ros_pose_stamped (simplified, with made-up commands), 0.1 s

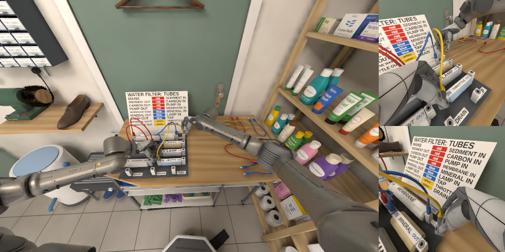R 717 81 938, -21 42 -88, 90 44 0, 1, tips 18 38 122, 20 62 123, 7 49 68, -11 47 60. L 512 202 938, -12 -43 -89, -97 24 2, 0, tips 18 -39 122, 19 -63 123, 7 -48 68, -11 -47 60. Base. Head 3 43. Camera 138 7 1535, 73 4 -69, 6 -100 0
right_pose: {position: {x: 0.7174, y: 0.0812, z: 0.9377}, orientation: {x: -0.512, y: -0.823, z: -0.128, w: 0.209}}
right_gripper: {position: 0.0010}
right_thumb: {thumb_x: 0.0176, thumb_y: 0.0379, thumb_z: 0.1224}
right_index: {index_x: 0.0198, index_y: 0.0616, index_z: 0.1230}
right_middle: {middle_x: 0.0069, middle_y: 0.0486, middle_z: 0.0677}
right_ring: {ring_x: -0.0108, ring_y: 0.0467, ring_z: 0.0605}
left_pose: {position: {x: 0.5124, y: 0.2023, z: 0.9380}, orientation: {x: 0.600, y: -0.765, z: 0.137, w: 0.188}}
left_gripper: {position: 0.0004}
left_thumb: {thumb_x: 0.0178, thumb_y: -0.0391, thumb_z: 0.1221}
left_index: {index_x: 0.0188, index_y: -0.0631, index_z: 0.1231}
left_middle: {middle_x: 0.0072, middle_y: -0.0483, middle_z: 0.0678}
left_ring: {ring_x: -0.0110, ring_y: -0.0466, ring_z: 0.0600}
base: {forward: 0.0000, left: 0.0000, turn_left: 0.000}
head: {pan: 0.061, tilt: 0.754}

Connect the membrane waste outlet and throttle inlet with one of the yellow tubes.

right_pose: {position: {x: 0.7179, y: 0.0810, z: 0.9343}, orientation: {x: -0.513, y: -0.823, z: -0.127, w: 0.209}}
right_gripper: {position: 0.0000}
right_thumb: {thumb_x: 0.0206, thumb_y: 0.0660, thumb_z: 0.1084}
right_index: {index_x: 0.0240, index_y: 0.0368, index_z: 0.1069}
right_middle: {middle_x: 0.0069, middle_y: 0.0482, middle_z: 0.0675}
right_ring: {ring_x: -0.0108, ring_y: 0.0468, ring_z: 0.0605}
left_pose: {position: {x: 0.5124, y: 0.2023, z: 0.9346}, orientation: {x: 0.600, y: -0.765, z: 0.137, w: 0.188}}
left_gripper: {position: 0.0000}
left_thumb: {thumb_x: 0.0188, thumb_y: -0.0661, thumb_z: 0.1082}
left_index: {index_x: 0.0242, index_y: -0.0392, index_z: 0.1073}
left_middle: {middle_x: 0.0072, middle_y: -0.0480, middle_z: 0.0678}
left_ring: {ring_x: -0.0110, ring_y: -0.0465, ring_z: 0.0603}
